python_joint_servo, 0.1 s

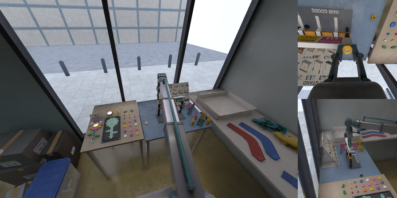R joints 10 101 166 166 0 -101 165, 815 -138 228, 0 0 -100, -8 100 0, 27. Torso joints 619. Base. Camera 40 151 823, 78 -17 -60, -22 -98 0
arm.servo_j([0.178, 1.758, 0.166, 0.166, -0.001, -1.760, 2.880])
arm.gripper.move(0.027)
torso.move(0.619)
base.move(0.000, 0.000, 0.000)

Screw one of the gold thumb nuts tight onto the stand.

arm.servo_j([0.178, 1.758, 0.166, 0.166, -0.001, -1.760, 2.562])
arm.gripper.move(0.039)
